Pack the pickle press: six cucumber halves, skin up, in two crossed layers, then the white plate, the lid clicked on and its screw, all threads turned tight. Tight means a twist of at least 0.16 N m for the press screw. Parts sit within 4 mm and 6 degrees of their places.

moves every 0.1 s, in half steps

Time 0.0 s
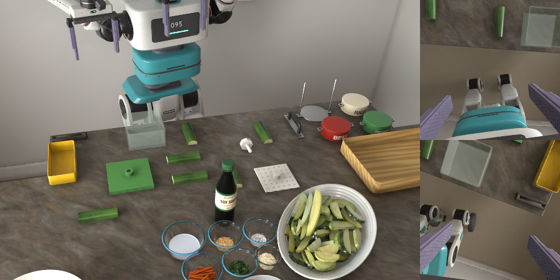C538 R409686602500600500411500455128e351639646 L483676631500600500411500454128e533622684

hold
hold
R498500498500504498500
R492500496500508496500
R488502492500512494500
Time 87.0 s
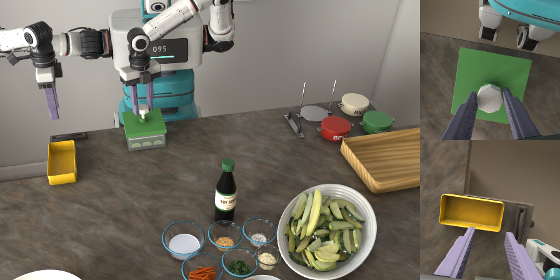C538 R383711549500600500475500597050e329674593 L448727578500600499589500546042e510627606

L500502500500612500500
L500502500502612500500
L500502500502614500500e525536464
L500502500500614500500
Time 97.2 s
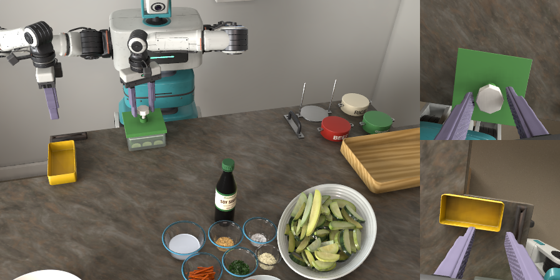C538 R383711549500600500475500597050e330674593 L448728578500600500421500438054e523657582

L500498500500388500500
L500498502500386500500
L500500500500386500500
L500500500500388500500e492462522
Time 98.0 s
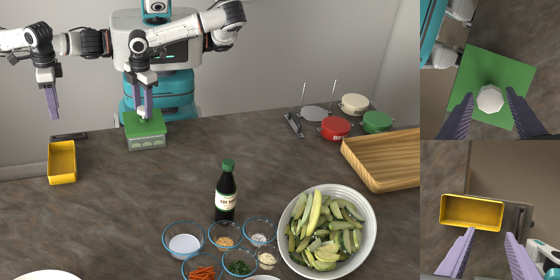C538 R383711549500600500475500597050e329673593 L449728578500600500567500426054e520641591

L500500500500388500500
L500498500500388500500
L500498500500388500500
L500500500500386500500
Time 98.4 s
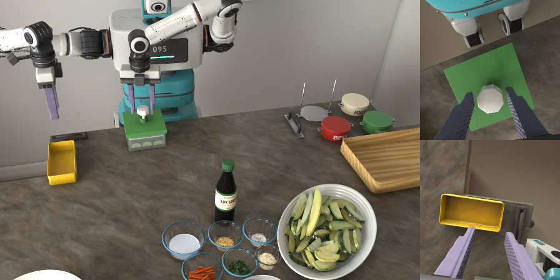C538 R383711549500600500475500597050e330674593 L448728578500600500599500514054e515632599

L500500500500386500500
L500500500500390500500
L500500500500428500500
L500500500500474500500
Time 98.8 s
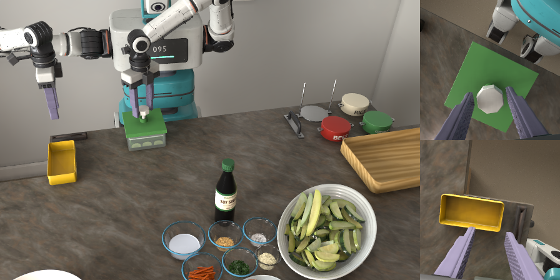C538 R383711549500600500475500597050e330674593 L448728578500600500563500578054e509626607

hold
L500500500500500500500
hold
L500500500500500500482
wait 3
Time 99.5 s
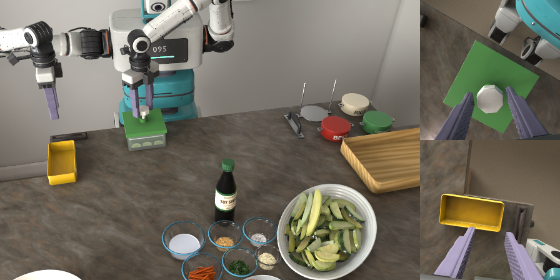C538 R383711549500600500475500597050e330674593 L448728578500600500561500579054e509626607

hold
hold
L500500500500504500500
L500500500500540500492
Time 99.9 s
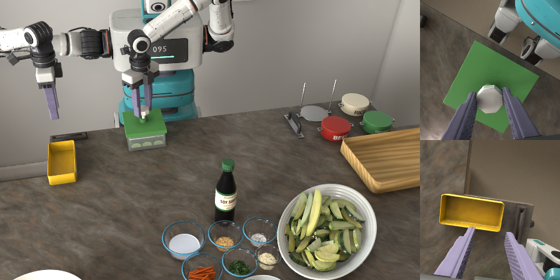C538 R383711549500600500475500597050e330674593 L448728578500600500562500578042e509626607

L500500500500586500500
L500500500500608500500e527528463
L500500500500612500500
L500500500500612500500
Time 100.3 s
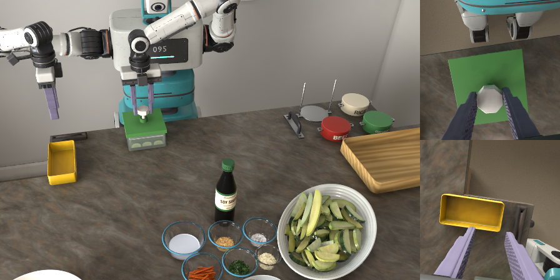C538 R383711549500600500475500597050e330674593 L449728578500600500599500515042e515632599

L500500500500612500500
L500500500500614500500
L500500500500614500500
L498500500500612500500e514534474
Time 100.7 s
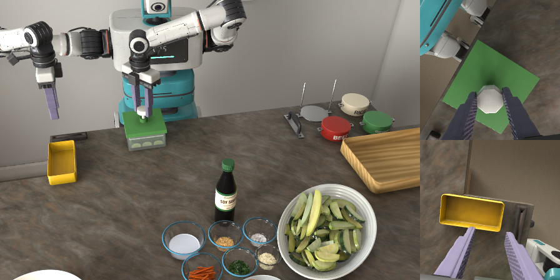C538 R383711549500600500475500597050e330674593 L449728578500600500575500434042e520641591

L498500500500612500500
L498502500500614500500
L498502500500614500500
L498502500500612500500
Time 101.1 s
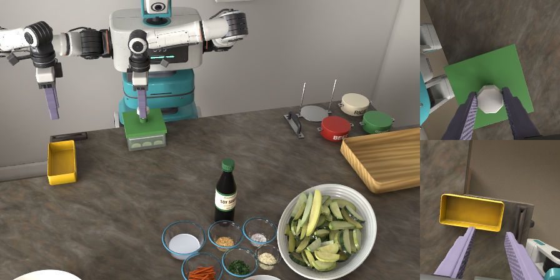C538 R383711549500600500475500597050e330674593 L449728578500600500498500400042e522650585

L498502500500612502500e508530484
L498502500500614502500
L498502502500614500500
L498502502500614500500
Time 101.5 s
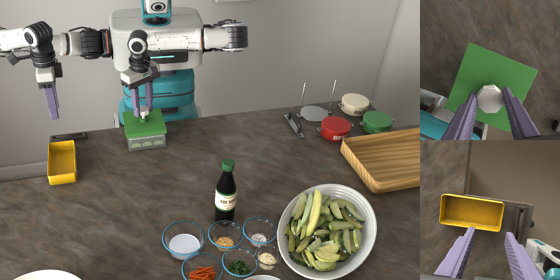C538 R383711549500600500475500597050e329674593 L449729578501600500422500437042e523657581

L498502502500614502500
L500502502500612502500e504528490
L500502502500612500500
L500502502500614500500
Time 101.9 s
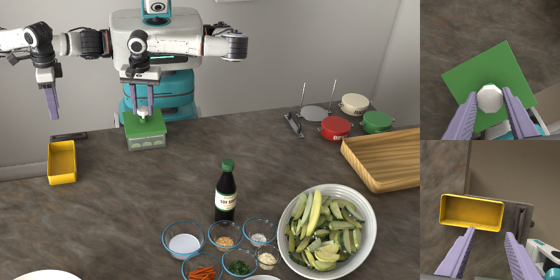C538 R383711549500600500475500597050e329674593 L448729578500600500400500508042e523664579

L500502502500614502500
L500502502500614500500
L500502502502610500512e498520494
L500502502502574500500
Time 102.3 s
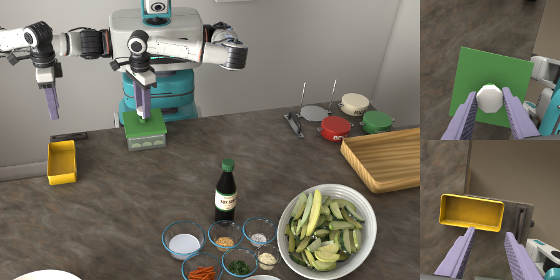C538 R383711549500600500475500597050e330674593 L448729578500600500451500587042e523670577

L500502502500530500500
hold
L500500498500496500500
L500500498500460500500
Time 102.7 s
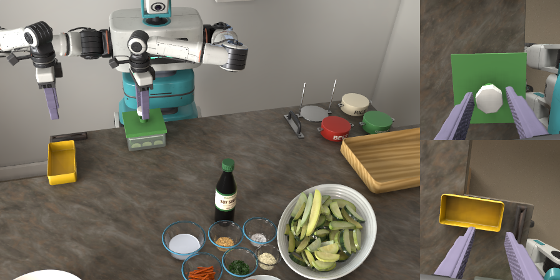C538 R383711549500600500475500597050e330674593 L448729578500600500462500592054e523670577

L500500500500414500500
L500500500500392500500
L500500500502388500500
L500498500500386500500e504470510
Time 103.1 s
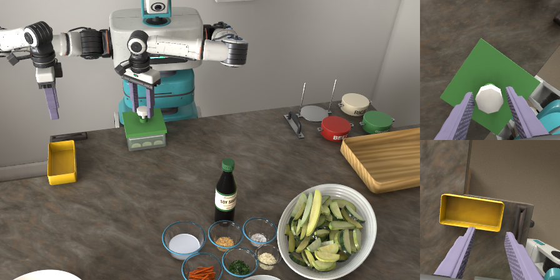C538 R383711549500600500475500597050e330674593 L448729578500600500414500552054e523666578

L500500500500386500500
L500500500500386500500
L500498500500386502500e502468514
L500498500500386502500
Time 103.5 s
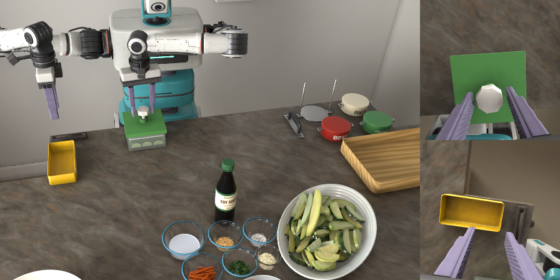C538 R383711549500600500475500597050e330674593 L448729578500600500410500457054e523659581

L500500500500388500500
L500500500502388500500
L500500500500386500500e496464518
L500500500500386500500
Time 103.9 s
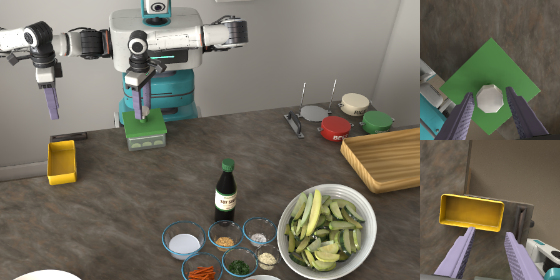C538 R383711549500600500475500597050e330674593 L449729578500600500475500403054e523652584

L500500502500388500500
L500498500500388500500e490460524
L500500500500386500500
L498500500500386500500
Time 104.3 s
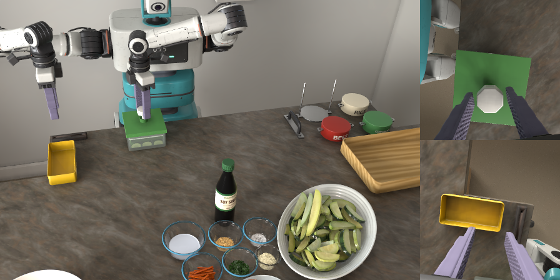C538 R383711549500600500475500597050e330674593 L449729578500600500558500419054e521644589

L500500500500388500500
L500498500500388500500e483460534
L500500500500388500500
L500500500500388500500
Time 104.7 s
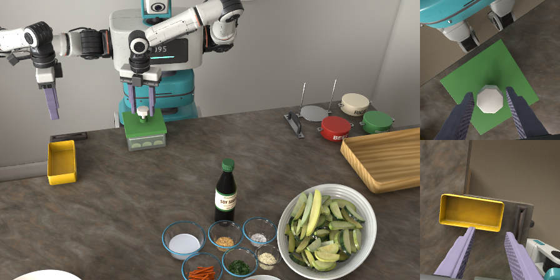C538 R383711549500600500475500597050e330674593 L448729578500600500600500492054e517635596

L500500500500386500500
L500500500500386500500
L500498500500390500500
L500500500500428500500
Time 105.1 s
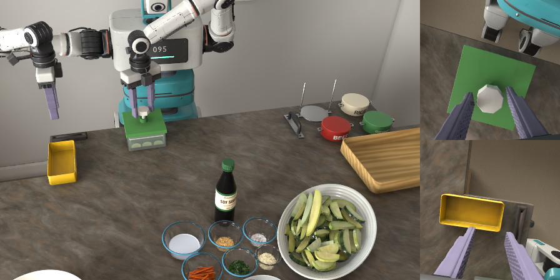C538 R383711549500600500475500597050e330674593 L448729578500600500570500571054e511628605

L500500500500474500500
hold
L500500500500500500500
hold
L500500500500500500482
hold
